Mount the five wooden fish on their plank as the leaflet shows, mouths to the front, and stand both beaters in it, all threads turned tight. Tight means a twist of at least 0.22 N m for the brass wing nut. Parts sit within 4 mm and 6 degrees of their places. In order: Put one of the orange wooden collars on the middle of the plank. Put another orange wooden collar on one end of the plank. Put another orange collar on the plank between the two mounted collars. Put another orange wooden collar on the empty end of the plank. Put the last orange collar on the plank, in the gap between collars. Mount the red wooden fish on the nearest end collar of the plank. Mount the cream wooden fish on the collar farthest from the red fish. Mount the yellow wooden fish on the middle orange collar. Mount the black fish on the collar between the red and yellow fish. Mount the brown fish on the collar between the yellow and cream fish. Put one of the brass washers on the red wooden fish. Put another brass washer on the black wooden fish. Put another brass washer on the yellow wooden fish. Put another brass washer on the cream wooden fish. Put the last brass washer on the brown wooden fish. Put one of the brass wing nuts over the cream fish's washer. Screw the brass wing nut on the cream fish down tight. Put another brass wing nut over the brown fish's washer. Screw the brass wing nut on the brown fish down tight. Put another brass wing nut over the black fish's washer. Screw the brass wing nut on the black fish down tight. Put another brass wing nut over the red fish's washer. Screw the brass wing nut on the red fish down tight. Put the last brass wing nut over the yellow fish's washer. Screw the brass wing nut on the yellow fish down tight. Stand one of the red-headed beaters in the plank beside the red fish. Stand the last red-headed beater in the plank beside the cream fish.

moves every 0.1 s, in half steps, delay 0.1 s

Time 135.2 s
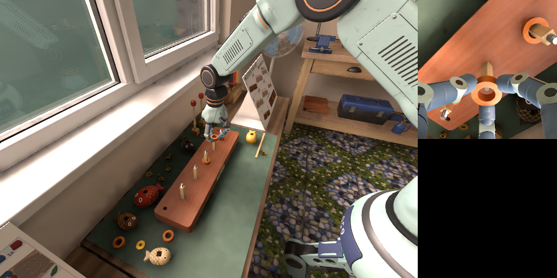C539 R503619400499600502400499509025t500480646i516510646m481511646e551501351

R500514500
R500508500
hold
hold
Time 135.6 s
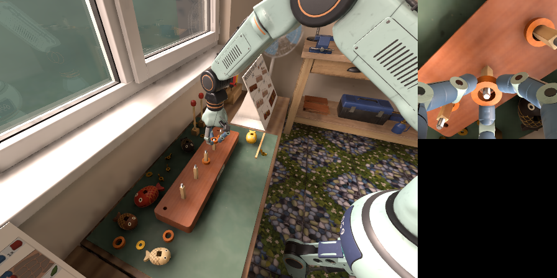C539 R503621400499600503400499509025t500480646i516510646m481511646e551502351

hold
R500514500
R500526500
R500534500
R500534500
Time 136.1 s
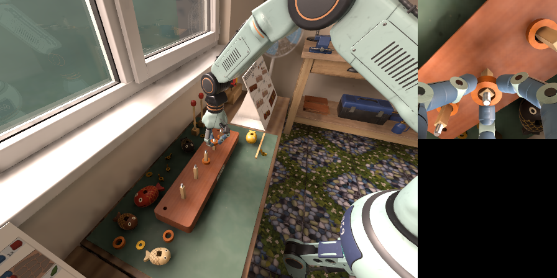C539 R504625400499600502400499509025t500480646i516510646m481511646e549505353

R500534500
R500530500t500507497i491497496m511494494
R500518500t500502499i497499499m504498498
Rt500499500i501501500m499500500
